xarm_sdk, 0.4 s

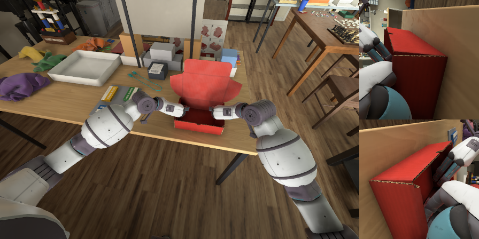R 719 -108 62, 75 -8 -65, -5 98 -17, 23, tips 22 38 152, 29 82 154, 6 81 154. L 719 127 30, 75 -7 -65, 11 99 2, 9, tips 21 -44 152, 29 -73 153, 6 -74 153. Base. Camera 189 15 630, 60 12 -79, 20 -98 0
right.set_servo_cartesian([719.3, -108.0, 61.7, -165.2, 47.6, -166.3])
right.set_gripper_position(167)
right.move_thumb(21.8, 37.9, 152.3)
right.move_index(29.4, 82.1, 154.1)
right.move_middle(5.9, 81.2, 153.8)
left.set_servo_cartesian([718.7, 127.3, 29.9, 178.1, 49.2, 172.1])
left.set_gripper_position(65)
left.move_thumb(21.3, -44.3, 152.3)
left.move_index(29.4, -73.1, 153.3)
left.move_middle(6.0, -74.5, 153.4)
base.move(0.0, 0.0, 0.0)

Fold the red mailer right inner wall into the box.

right.set_servo_cartesian([720.2, -116.8, 45.1, -185.6, 49.6, -176.4])
right.set_gripper_position(129)
right.move_thumb(21.8, 41.1, 151.9)
right.move_index(29.9, 78.7, 153.9)
right.move_middle(5.9, 81.2, 154.2)
left.set_servo_cartesian([720.7, 127.5, 22.5, 177.4, 51.5, 171.4])
left.set_gripper_position(48)
left.move_thumb(21.8, -46.7, 151.8)
left.move_index(30.2, -72.0, 153.1)
left.move_middle(6.0, -73.9, 153.5)
